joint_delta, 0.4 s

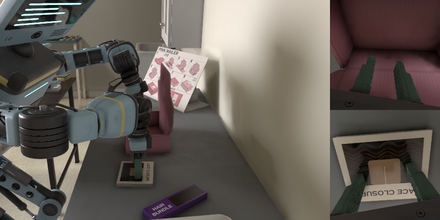R joints 127 30 -98 95 92 -83 52, 544 -128 25, -1 0 -100, -22 98 0, 64. L joints 134 34 -90 113 77 -88 78, 540 120 126, 38 0 -93, 1 100 1, 30. Torso joints 283. Base. Camera 670 -950 538, -5 94 -35, 100 6 2

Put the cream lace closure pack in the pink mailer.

R530506506509526482500484 L502494502495506497500493 T499 B500500500
